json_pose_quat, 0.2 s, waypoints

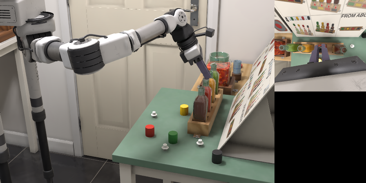R 828 66 179, 50 6 -86, 11 -99 0, 11. Base. Camera 892 -1272 712, -21 89 -41, 98 22 -3
{"arm": {"position": [0.828, 0.066, 0.179], "rotation": [0.016, -0.964, -0.051, -0.261], "gripper": 0.011}, "base": [0.000, 0.000, 0.000]}

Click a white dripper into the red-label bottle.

{"arm": {"rotation": [0.016, -0.965, -0.045, -0.256], "gripper": 0.028}, "base": [0.000, 0.001, 0.000]}
